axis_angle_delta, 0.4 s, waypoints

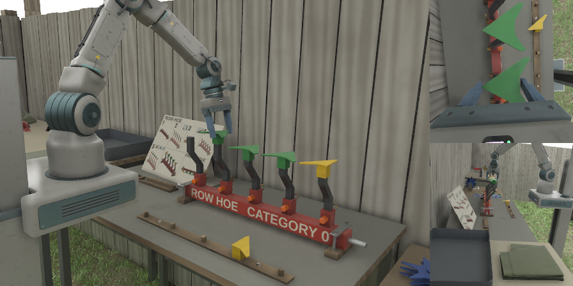R 538 -117 302, 2 -26 -97, -100 -2 -2, 84. Base. Camera -465 -929 552, 75 63 -22, 65 -76 2

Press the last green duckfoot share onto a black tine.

position: -0.1 0.0 -1.0; rotation: -0.20 0.98 0.02 0.1; gripper: 7.4
